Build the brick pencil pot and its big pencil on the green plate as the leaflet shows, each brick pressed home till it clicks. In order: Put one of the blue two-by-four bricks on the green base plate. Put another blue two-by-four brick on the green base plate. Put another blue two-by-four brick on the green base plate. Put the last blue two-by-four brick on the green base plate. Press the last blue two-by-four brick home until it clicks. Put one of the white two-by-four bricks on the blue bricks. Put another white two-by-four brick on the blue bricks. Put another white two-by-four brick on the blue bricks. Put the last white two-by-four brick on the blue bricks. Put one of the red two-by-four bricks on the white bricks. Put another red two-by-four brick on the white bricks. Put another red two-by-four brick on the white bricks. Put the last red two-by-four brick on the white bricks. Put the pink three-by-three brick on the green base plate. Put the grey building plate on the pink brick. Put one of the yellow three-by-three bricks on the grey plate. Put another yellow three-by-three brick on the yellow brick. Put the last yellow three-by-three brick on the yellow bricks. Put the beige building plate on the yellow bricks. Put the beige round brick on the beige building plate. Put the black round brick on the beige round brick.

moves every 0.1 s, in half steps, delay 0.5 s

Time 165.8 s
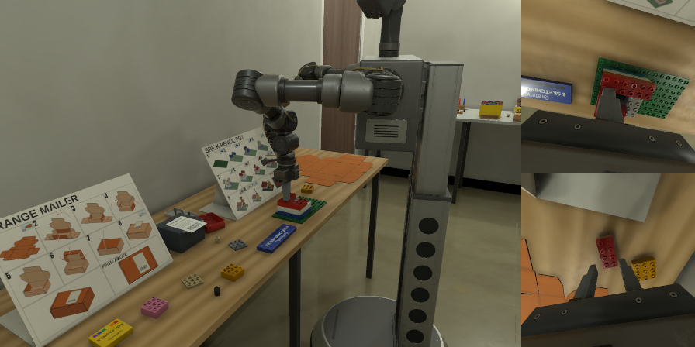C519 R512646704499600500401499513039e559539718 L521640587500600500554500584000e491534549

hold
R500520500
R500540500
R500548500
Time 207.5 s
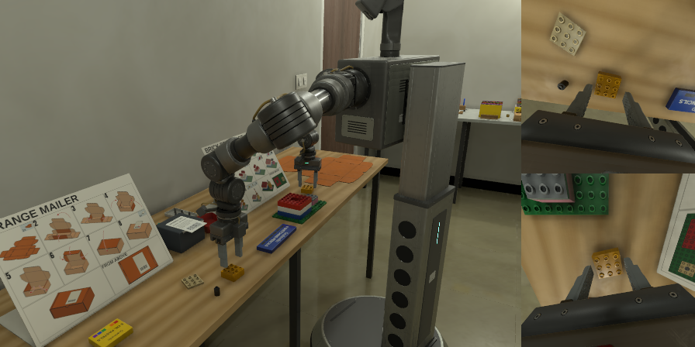C519 R548655650500600500406500533056e576546690 L476646490500600500557500582056e514540459

R500500500500500500460
R500500500500500500460
R500500500500500500490
R502488500500500500490
R502468500500500500490
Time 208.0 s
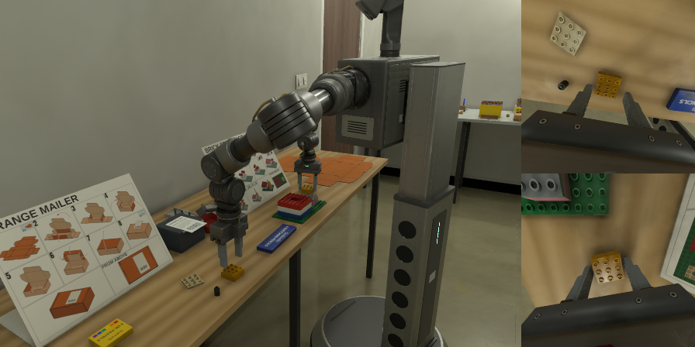C519 R548655650500600500406500533054e576547690 L476646490500600500557500582056e514540459

R500444498500504500500
R500426494500508500500
R500432469500512500500
R498458434500514498500
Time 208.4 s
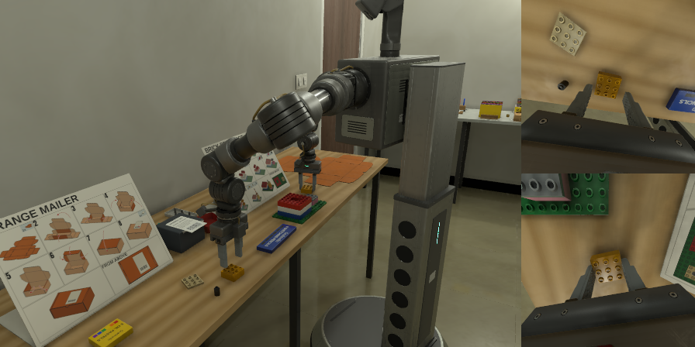C519 R548655650500600500406500533046e576547690 L476646490500600500557500582056e514540459

R495484404500516498500
R494498391500516500500
R495506396500516500500
R499512405500514500500
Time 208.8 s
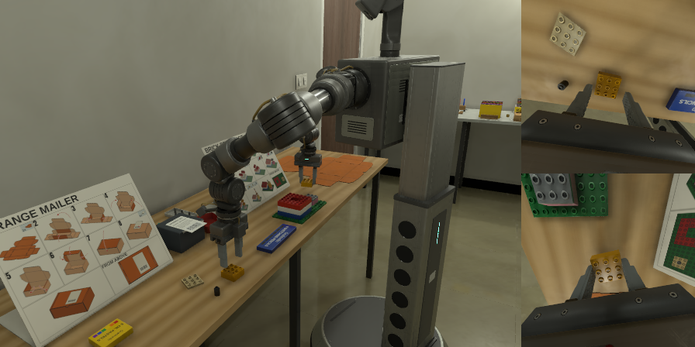C519 R548643649499600500407500536046e575538691 L476646490500600500557500582056e514540459

R499514421500512500500
R500518442500510500500e485538455
R498514467e497538481
R500510485
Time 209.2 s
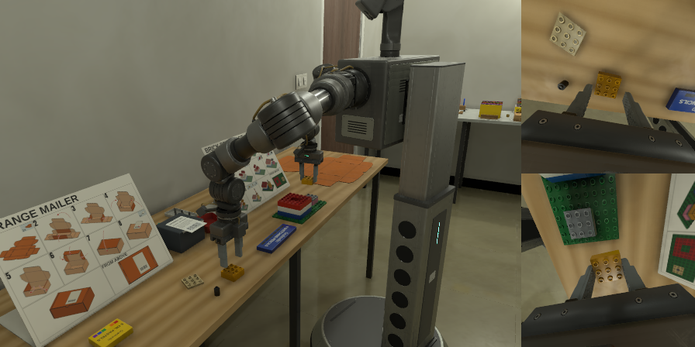C519 R547640630500600500411500546046e567541677 L476646490500600500557500582056e514540459

R500504498500500502500
hold
hold
hold
